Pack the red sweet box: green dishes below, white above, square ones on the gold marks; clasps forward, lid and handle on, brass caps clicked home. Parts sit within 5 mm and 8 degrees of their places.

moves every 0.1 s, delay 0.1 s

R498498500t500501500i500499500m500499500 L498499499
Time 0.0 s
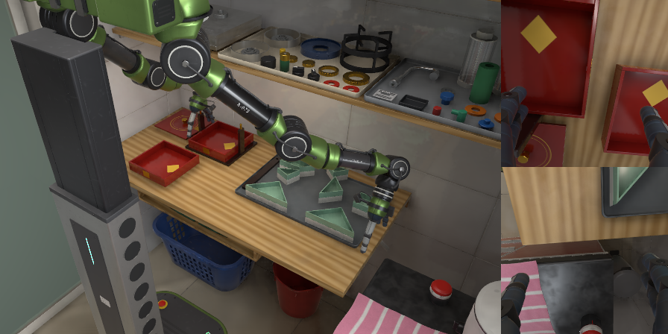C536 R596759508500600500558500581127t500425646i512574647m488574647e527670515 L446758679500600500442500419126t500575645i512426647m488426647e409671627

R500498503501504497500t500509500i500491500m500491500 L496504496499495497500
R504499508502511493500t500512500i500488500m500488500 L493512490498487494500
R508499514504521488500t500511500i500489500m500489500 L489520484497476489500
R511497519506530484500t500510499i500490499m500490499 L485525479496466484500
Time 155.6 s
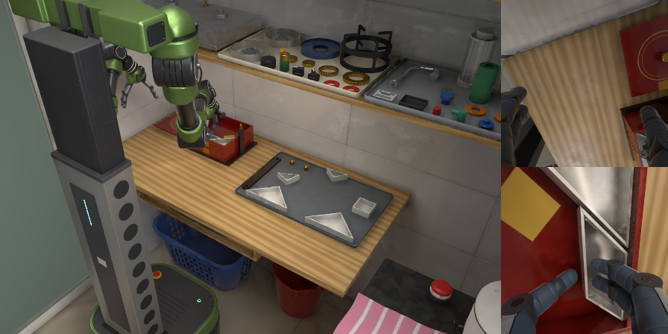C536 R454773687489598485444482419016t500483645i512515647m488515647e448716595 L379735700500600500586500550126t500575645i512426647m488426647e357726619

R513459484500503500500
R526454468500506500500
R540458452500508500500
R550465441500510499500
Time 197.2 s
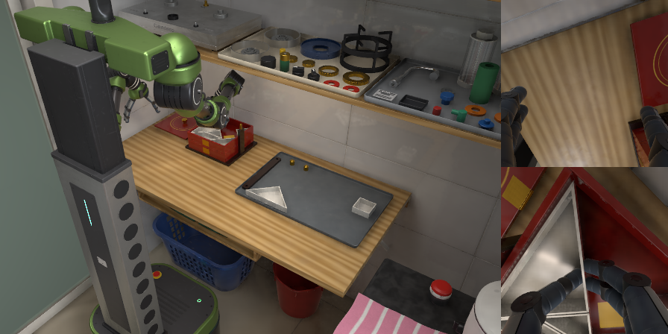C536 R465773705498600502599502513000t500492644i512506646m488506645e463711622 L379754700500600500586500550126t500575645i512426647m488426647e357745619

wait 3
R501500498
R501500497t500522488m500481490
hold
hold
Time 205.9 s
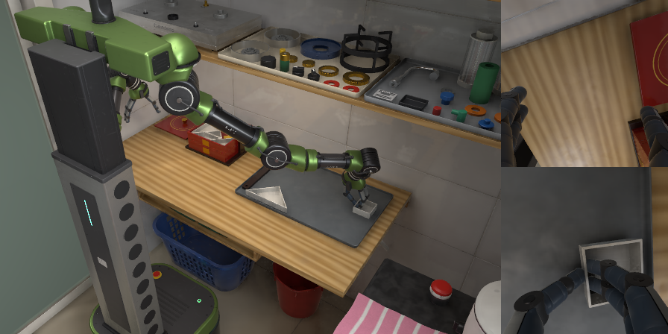C536 R602788581524597501577482439000t500494645i512508646m488508646e519711560 L380754700500600500586500550126t500575645i512426647m488426647e357745619

R498474500
R498468499
R498471499
hold
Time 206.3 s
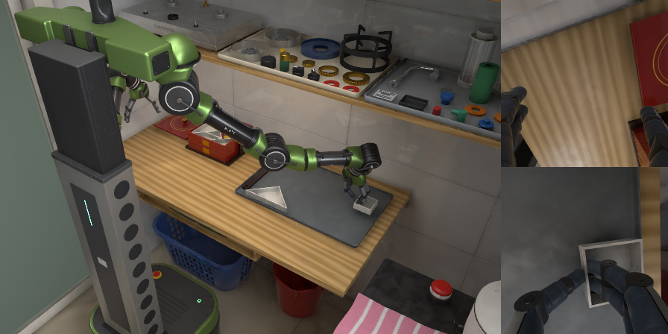C536 R602781581524597501577482439000t500494645i512508646m488508646e517713560 L380754700500600500586500550126t500575645i512426647m488426647e357745619

R499490500
hold
hold
hold
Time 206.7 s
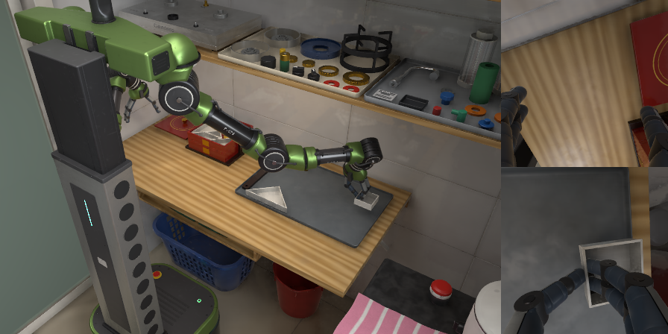C536 R602777581524597501577482439000t500494645i512508646m488508646e517713560 L380754700500600500586500550126t500575645i512426647m488426647e357745619

hold
R487496507500502499500
R475493516500504499500
R459490529501506498500
R447487539501509497500
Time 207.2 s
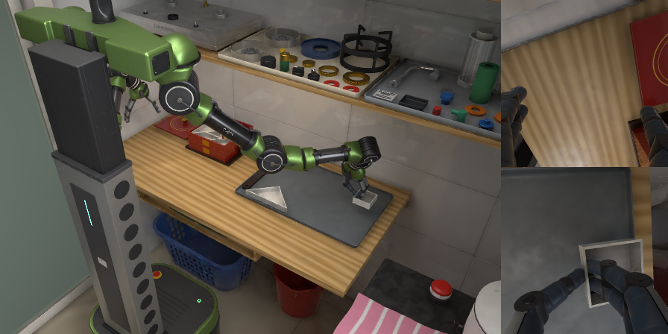C536 R600776583524597501576482438000t500494645i512508646m488508646e514716560 L380754700500600500586500550126t500575645i512426647m488426647e357745619

R438485546502511496500
R432484550502512497500t500523486i500480490m500479489
R428484549502512499500
R426485547502511501500
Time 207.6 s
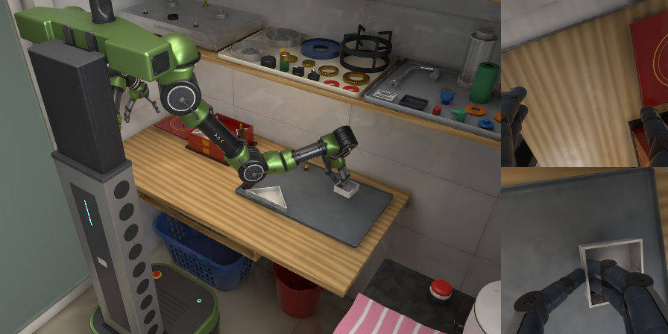C536 R583772597528596499568480430000t500494645i512508646m488508646e496730564 L380754700500600500586500550126t500575645i512426647m488426647e357745619

R424485545501510502500
R424486544501510502500
R423486543500510503500
R423487542499510503500
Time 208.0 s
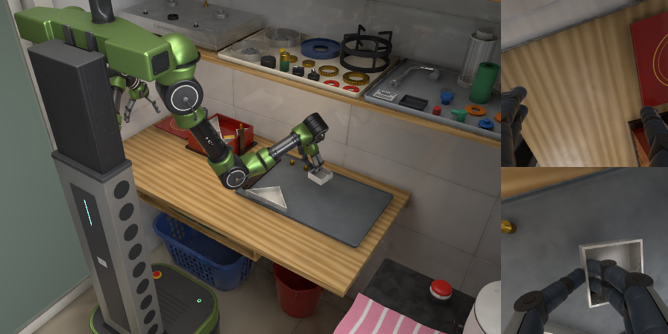C536 R560768612527596497559481422000t500494645i512508646m488508646e480737567 L380754700500600500586500550126t500575645i512426647m488426647e357745619

R423486542499511503500
R423487543499511502500
R424486543500512502500
R425486544500512501500
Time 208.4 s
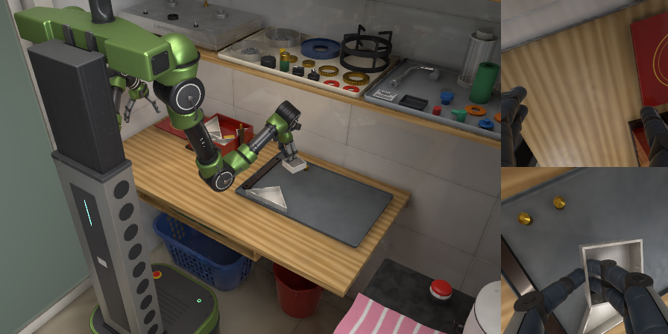C536 R536764626524597493550481416000t500494645i512508646m488508646e468741568 L379754700500600500586500550126t500575645i512426647m488426647e357745619

R425486545500512501500
R425486545500512501500
R426486546501512501500
R427485547501512501500
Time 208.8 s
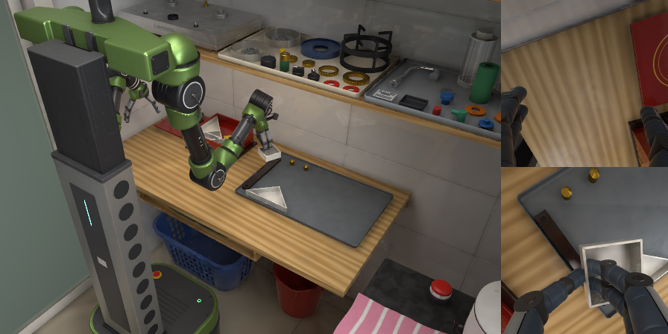C536 R513759641522597489539481410000t500494645i512508646m488508646e461742571 L379754700500600500586500550126t500575645i512426647m488426647e357745619

R428485549501512500500
R429486551501512500500
R432486555501511500500
R436488558501511501500
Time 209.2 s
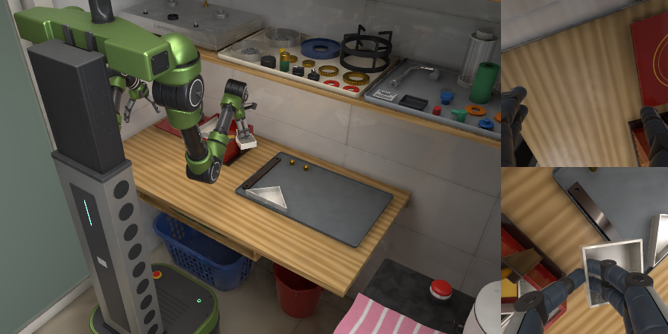C536 R491755658520597486526481405000t500494645i512508646m488508646e457740579 L379754700500600500586500550126t500575645i512426647m488426647e357745619

R447495564501510501500
R460504568500509501500t500522487i500480489
R479514566501507500500
R495520559
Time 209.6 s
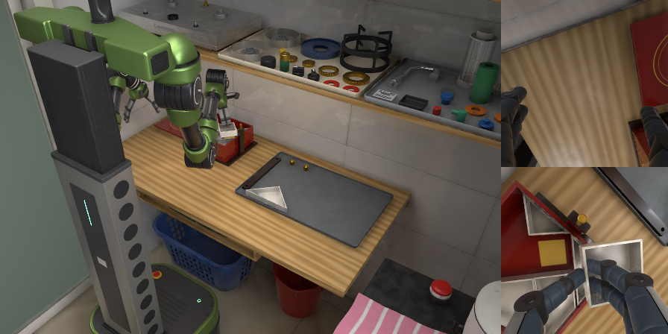C536 R473753678518597484516481403000t500494645i512508646m488508646e453735594 L379754700500600500586500550126t500575645i512426647m488426647e357745619

R506522546501502500500
R511519534
R510513520
R507507510
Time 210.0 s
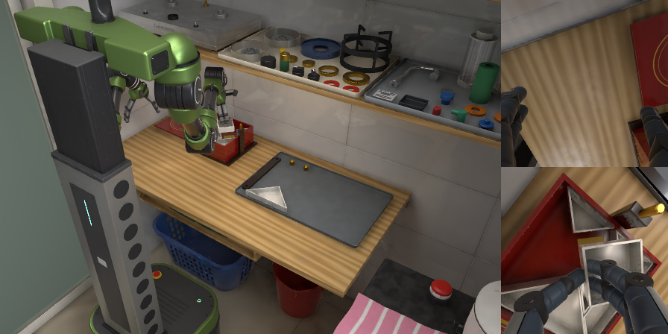C536 R473760695518597483512481403000t500494645i512508646m488508646e454728605 L379754700500600500586500550126t500575645i512426647m488426647e357745619

hold
hold
hold
hold
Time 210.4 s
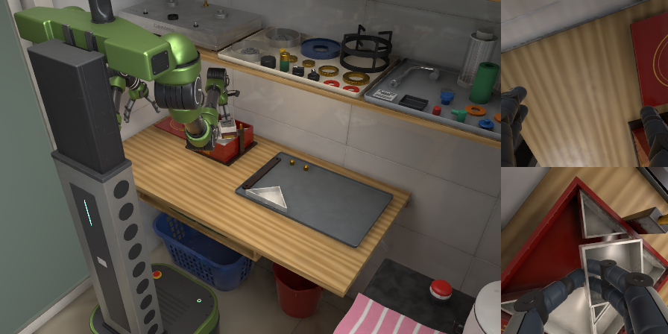C536 R474762698518597484512481402000t500494645i512508646m488508646e455727607 L379754700500600500586500550126t500575645i512426647m488426647e357745619

hold
hold
R501499498
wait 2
R504503493
R506507489
R505513490
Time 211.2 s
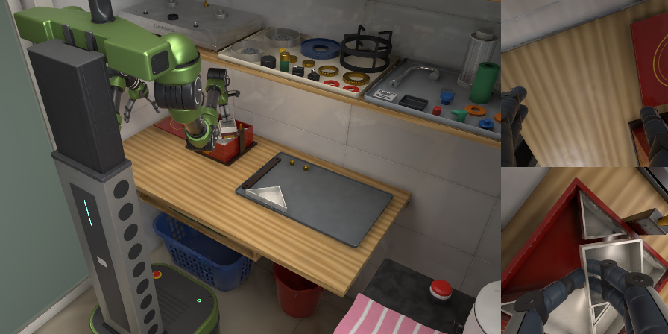C536 R475762697518597484512482402000t500494645i512508646m488508646e455727606 L379754700500600500586500550126t500575645i512426647m488426647e357745619

R503517493t500522488m500478488
R501520496
R500521498
R500520499
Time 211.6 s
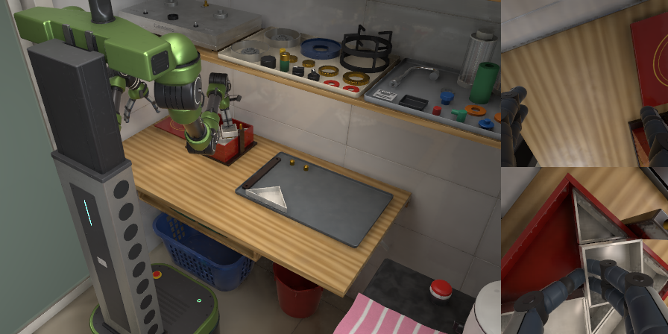C536 R476767695518597484512482402000t500494645i512508646m488507646e455729604 L379754700500600500586500550126t500575645i512426647m488426647e357745619

R500516499
R500511498
R500506497
hold
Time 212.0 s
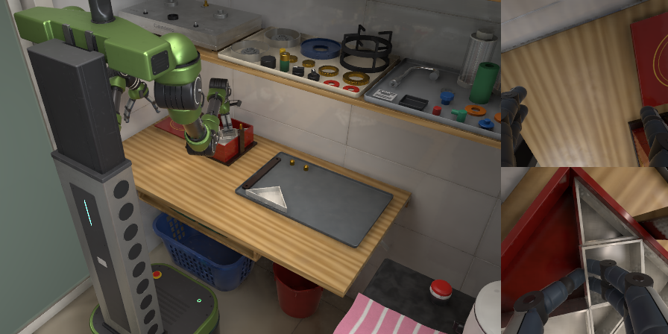C536 R476773695518597484512481402000t500494645i512508646m488507646e455730603 L379754700500600500586500550126t500575645i512426647m488426647e357745619

hold
hold
R500500498500501500500t500517491i500484492m500483491
Rt500506498i500494498m500494498
Rt500499500i500501500m500501500
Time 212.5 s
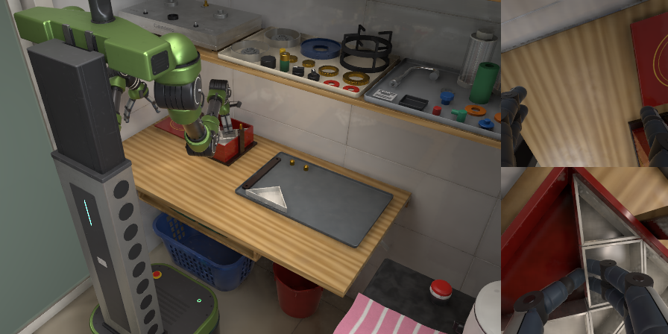C536 R476773695518597484512482402000t500494645i512508646m488507646e455730602 L379754700500600500586500550126t500575645i512426647m488426647e357745619

Rt500498500i500502500m500502500
Rt500497500i500503500m500503500
R501500499t500496500i500504500m500504500
Rt500492500i500507500m500507500
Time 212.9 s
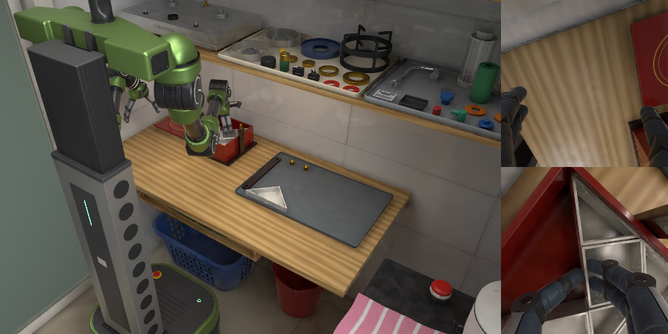C536 R476774694517597483511481402003t500490645i512510646m488510647e455730602 L379754700500600500586500550126t500575645i512426647m488426647e357745619

Ri500505500m500505500
hold
hold
R500496499
R500484499
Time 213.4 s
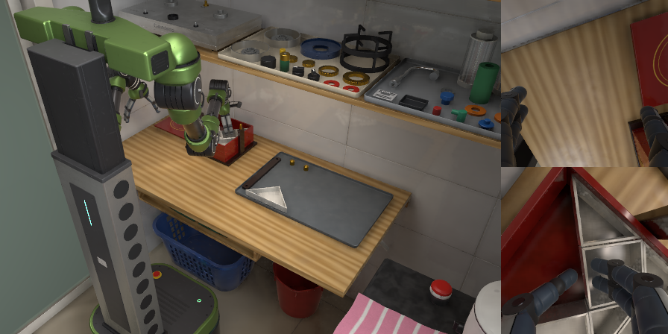C536 R476773694517597483511481402016t500483645i512516646m488516647e455730602 L379754700500600500586500550126t500575645i512426647m488426647e357745619

R500471499
R500472499
hold
R500492498
